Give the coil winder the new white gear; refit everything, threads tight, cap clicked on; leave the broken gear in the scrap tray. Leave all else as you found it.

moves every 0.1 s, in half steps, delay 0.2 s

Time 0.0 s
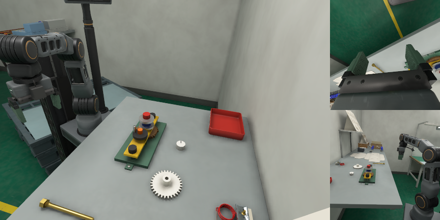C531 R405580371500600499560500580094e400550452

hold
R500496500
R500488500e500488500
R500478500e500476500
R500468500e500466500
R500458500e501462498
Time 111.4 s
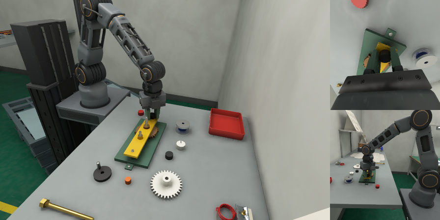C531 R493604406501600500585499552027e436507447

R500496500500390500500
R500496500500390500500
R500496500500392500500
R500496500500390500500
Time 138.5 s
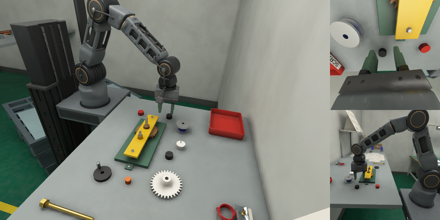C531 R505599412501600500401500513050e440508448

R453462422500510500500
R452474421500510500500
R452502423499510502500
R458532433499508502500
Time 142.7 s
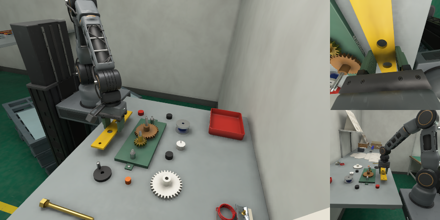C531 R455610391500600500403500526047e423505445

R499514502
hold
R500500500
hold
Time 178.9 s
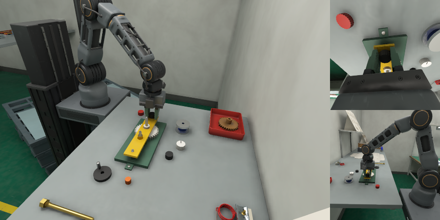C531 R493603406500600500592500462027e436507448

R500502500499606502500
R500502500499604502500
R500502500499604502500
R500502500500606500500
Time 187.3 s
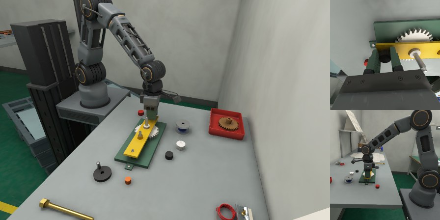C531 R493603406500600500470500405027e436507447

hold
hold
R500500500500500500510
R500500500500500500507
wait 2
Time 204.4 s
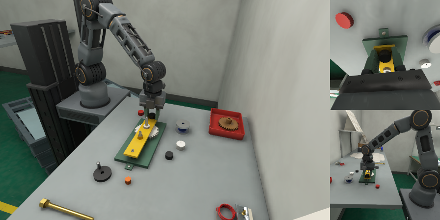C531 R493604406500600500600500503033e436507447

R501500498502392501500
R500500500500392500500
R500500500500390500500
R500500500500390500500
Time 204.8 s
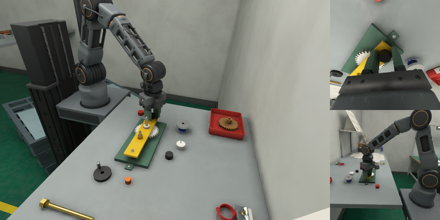C531 R493604406500600500565500576033e436507447

R500500500500390500500
R500500500500390500500
R500500500502392501500
R500500500502392501500
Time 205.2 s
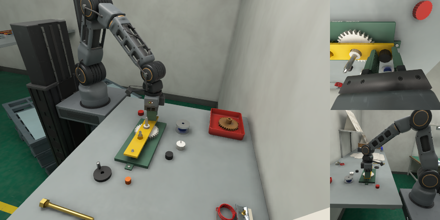C531 R493604406500600500497500600033e436507447

R500500500500390500500
R500500500501390498500
R500500500500390500500
R500500500500390500500
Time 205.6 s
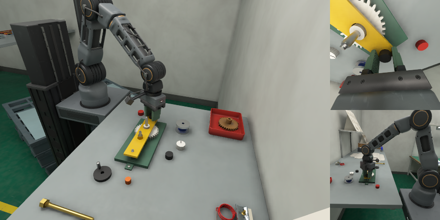C531 R493604406500600500424500565033e436507447

R500500500502390501500
R500500500502390501500
R500500500500392500500
R500500500501398498500
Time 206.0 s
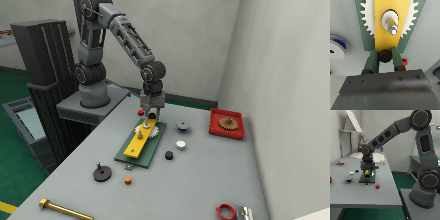C531 R493604406500600500403500477033e436507447

R500500500500436500500
R500500500500478500500
hold
R498500499500502500467
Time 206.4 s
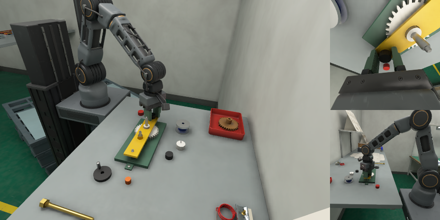C531 R493604406500600500425500434033e436507447

hold
R500500500500500500500
hold
hold
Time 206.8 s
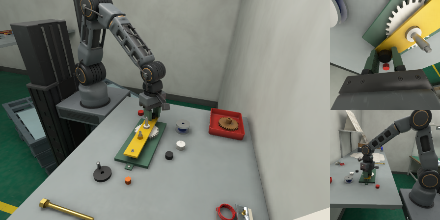C531 R493604406500600500425500434033e436507447

hold
R500500500500506500500
R500500500500540500500
R500500500500578500500
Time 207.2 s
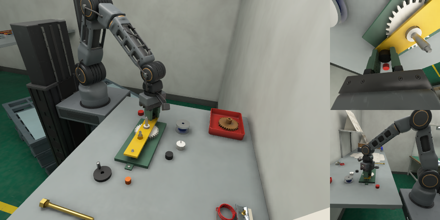C531 R493604406500600500424500435026e436507447

R500500500500594500500
R500500500500596500500
R500500500500596500500
R500500500499596502500
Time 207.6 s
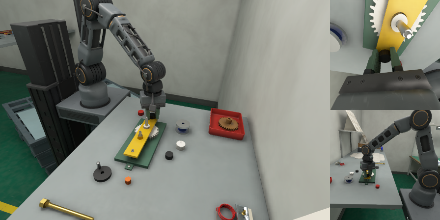C531 R493604406500600500400500495026e436507447

R500500500497596501500
R500500500499596502500
R500500500499596502500
R500500500499596502500
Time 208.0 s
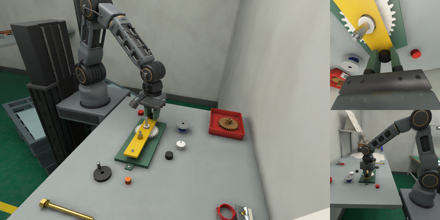C531 R493604406500600500422500563026e436507447

R500500500499596502500
R500500500499594502500
R500500500499596502500
R500500500499596502500
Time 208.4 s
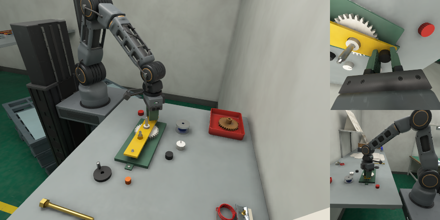C531 R493604406500600500484500599026e436507447

R500500500500596500500
R500500500498592499500
R500500500498560499500
R500500500500524500500
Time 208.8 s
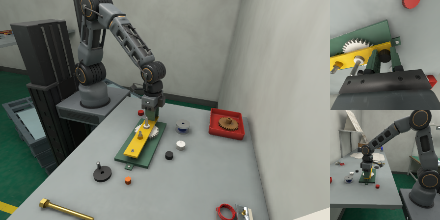C531 R493604406500600500544500590028e436507447

hold
hold
R500500500500518500500
R500500500500530500500
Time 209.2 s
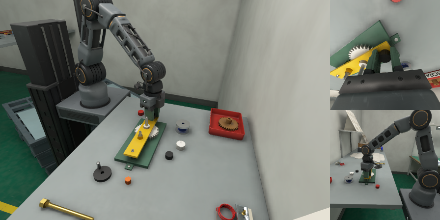C531 R493604406500600500559500581027e436507447

R500500500500522500500
hold
hold
R500500500500502500511
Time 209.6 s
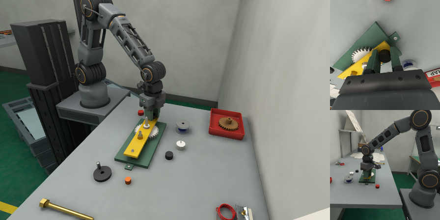C531 R493604406500600500569500572026e436507447

hold
hold
hold
hold
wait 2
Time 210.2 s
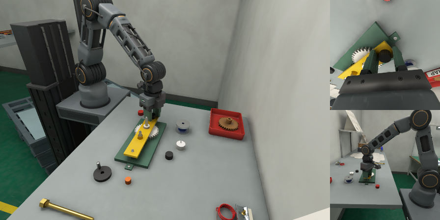C531 R493604406500600500570500571037e436507447

hold
R501476498
R503450495500496500505
R509440477500484500500
R514444460500474500500
R520458449500468500500
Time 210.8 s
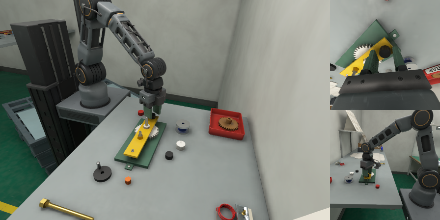C531 R493597405500600500568500573037e434506448

R521474448500464500500
R521494448500464500500
R521510448500466500500
R520516447500466500500
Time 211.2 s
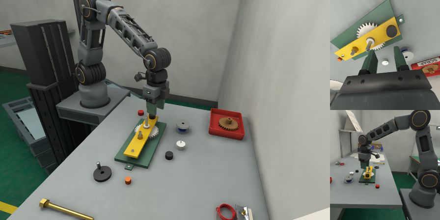C531 R497589394500600500547500588042e438509443

R521518448500464500500
R520520449498464499500
R520520449498464499500
R519520448500466500500
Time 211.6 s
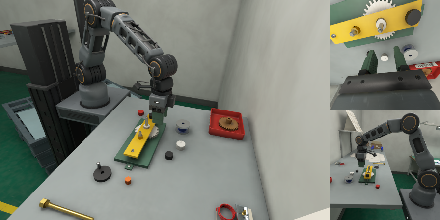C531 R502592383500600500522500598042e445515435

R520520447500466500500
R521520448500466500500
R520522449500466500500
R517536455498468499500
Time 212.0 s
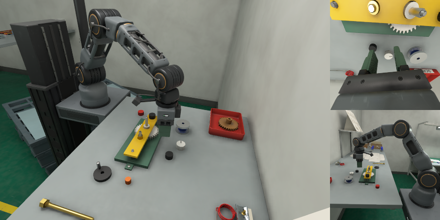C531 R506597371500600500495500600042e451523426

R516550461498472499500
R509550477500484500500
R502540492
R500520500
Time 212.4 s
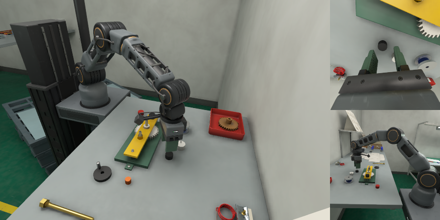C531 R510605362500600500473500596042e455532420

R499506502
hold
hold
R500512500
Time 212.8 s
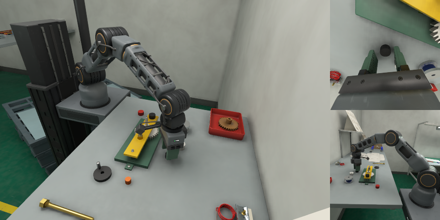C531 R510609361500600500472500596042e456533419

R499522502
R499524502
R499520502
R499512502
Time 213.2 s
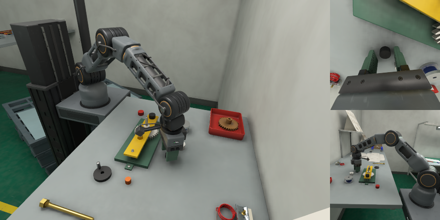C531 R510612362500600500473500596042e456534419

R500504500
hold
R500500500500500500460
R500500500500500500460
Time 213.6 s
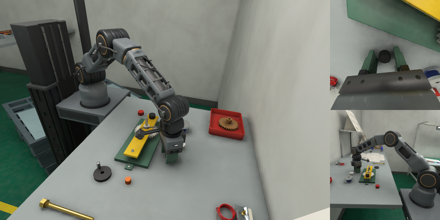C531 R510615362500600500473500596042e456534419

R500500500500500500460
R500500500500500500461
hold
hold
hold
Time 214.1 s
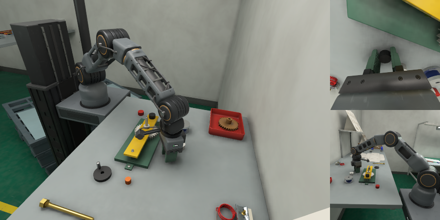C531 R510615362500600500473500596027e456534419

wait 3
R500472500
R498448499500498500500
R483446497500486500500
R466460494500474500500
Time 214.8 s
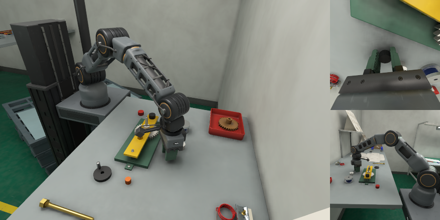C531 R510609362500600500472500596027e455532420

R458474492500468500500
R456482493500466500500
R456488493500466500500
R456488493500464500500
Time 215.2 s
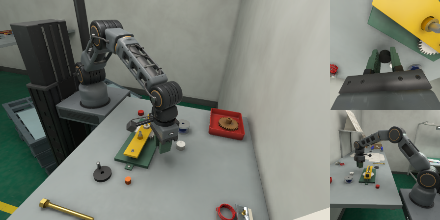C531 R501603360500600500451500587027e450526421

R456488493502464501500
R456488493502466501500
R456488493500466500500
R456488493500464500500
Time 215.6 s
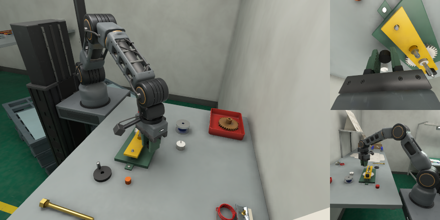C531 R493600359500600500432500573027e446523422

R456492493500466500500
R458496492500468500500
R469508493500476500500
R483518497500484500500
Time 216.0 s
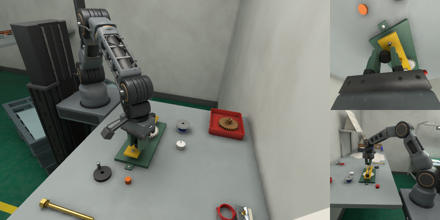C531 R482598357500600500413500550027e439519423

R493514500
R497506501
hold
hold
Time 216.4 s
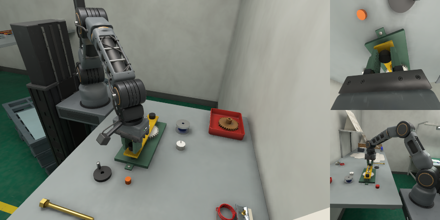C531 R479601357500600500410501544027e438519423

R500502500
R500508500
R500510500
R501508498
R500504500
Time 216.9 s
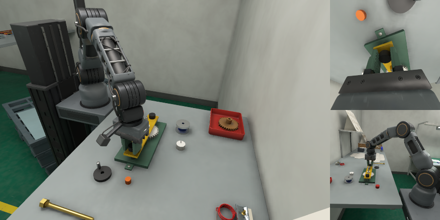C531 R479602356500600500410500544027e439519422

hold
hold
R500504500500542500500
R500504500500586500500
R500504500500602500500
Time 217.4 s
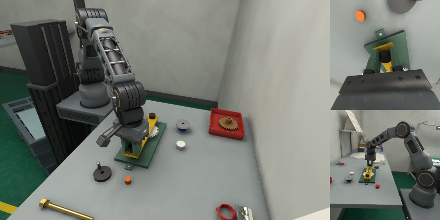C531 R479603356500600500412500548027e439519422

R500504500499602502500
R500504500499602502500
R500504500500604500500
R500504500500604500500
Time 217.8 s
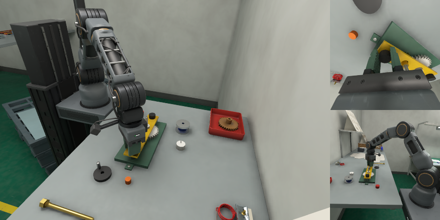C531 R479603357500600500468500595027e439519422

R500504500499604502500
R500504500499604502500
R502504501499604502500
R502504501499604502500
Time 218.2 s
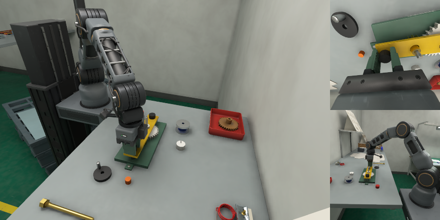C531 R479603357500600500544500590027e439519422

R501504498499604502500
R501504498499604502500
R501504498499604502500
R501504498499602502500
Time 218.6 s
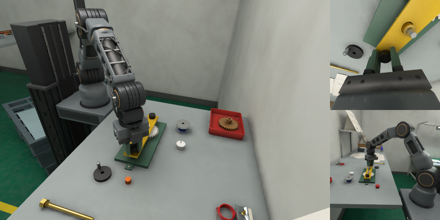C531 R479603357501600500594499533027e439520422

R501504498499604502500
R501504498499604502500
R501504498499602502500
R501504498499602502500
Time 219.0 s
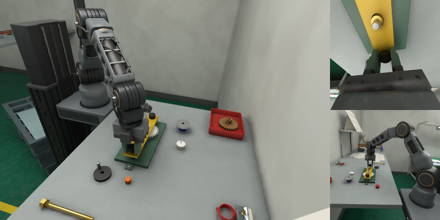C531 R479603357501600500590499457027e439519422

R501504498499604502500
R501504498501604503500
R501504498501604503500
R501504498499604502500
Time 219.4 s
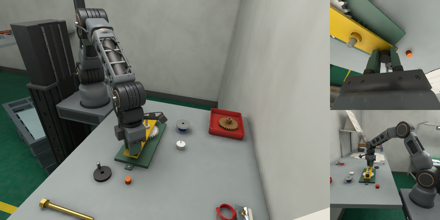C531 R480603357501600500534500406027e439520422

R501504498500604500500
R500504500500604500500
R500504500499598502500
R500502500500560500500
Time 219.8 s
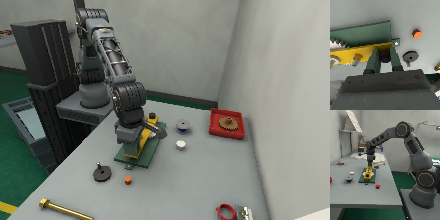C531 R480603357500600500459500409027e439520422

R500502500500522500500
hold
hold
R500502500500500500510
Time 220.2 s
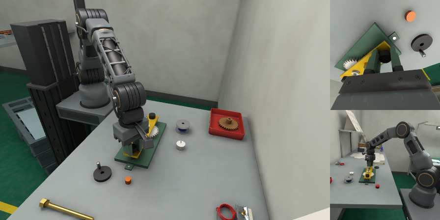C531 R480603356500600500429500430027e439520422

R500502500500500500506
hold
hold
R500502500500492500500
R500500500500454500500
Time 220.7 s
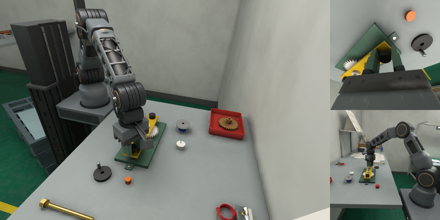C531 R479603357500600500429500430036e439520422

R500500500500412500500
R500498500500394500500
R500498500500392500500
R500500500500390500500
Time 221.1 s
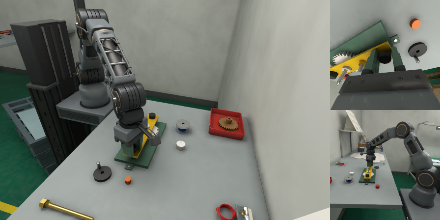C531 R479603357500600500466500406033e439520422

R500500500500390500500
R500500500502390501500
R500500500502390501500
R500500500501390498500
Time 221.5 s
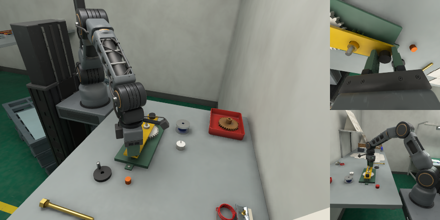C531 R479603357500600500547500412033e439520422

R500500500501392498500
R500498500500392500500
R500498500500390500500
R500500500502390501500
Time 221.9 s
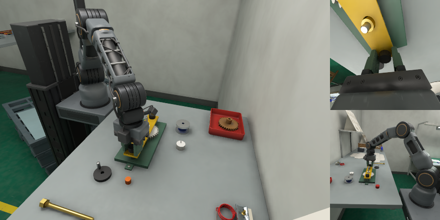C531 R479603357500600500597500475033e439520422

R500500500502390501500
R500500500500392500500
R500500500501392498500
R500500500500392500500
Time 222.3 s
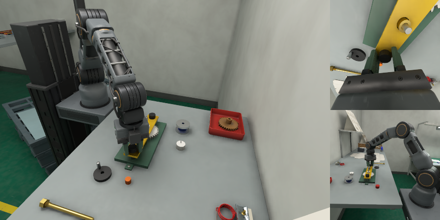C531 R480603356500600500583500555033e439520422

R500500500500390500500
R500498500502390501500
R500498500502390501500
R500500500501390498500
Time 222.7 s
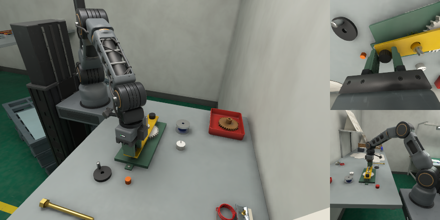C531 R479603357500600500515500599033e439520422

R500500500501390498500
R500500500500392500500
R500500500500392500500
R500500500500390500500
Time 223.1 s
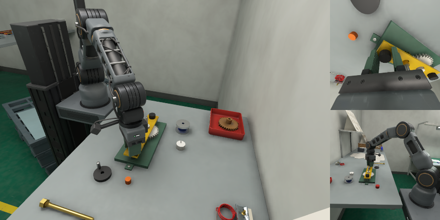C531 R479603356500600500437500578033e439520422

R500500500500390500500
R500500500500390500500
R500498500500398500500
R500498500500438500500
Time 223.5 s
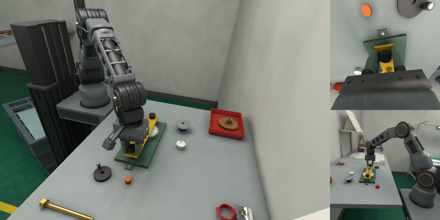C531 R480603357500600500400500505033e439520422

R500500500500478500500
hold
R500500500500500500467
hold
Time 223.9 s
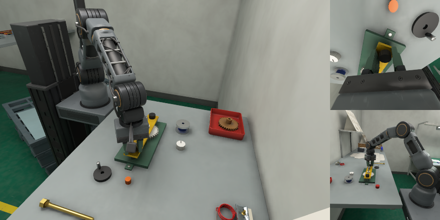C531 R479603357500600500406500467033e439519422

hold
hold
hold
hold
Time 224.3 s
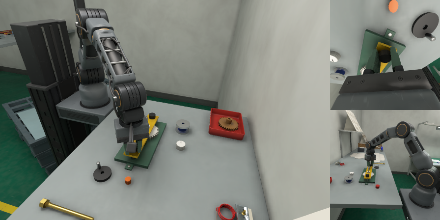C531 R479603357500600500406500467027e439519422

R500500500500508500500
R500500500500548500500
R500500500500588500500
R500500500500606500500
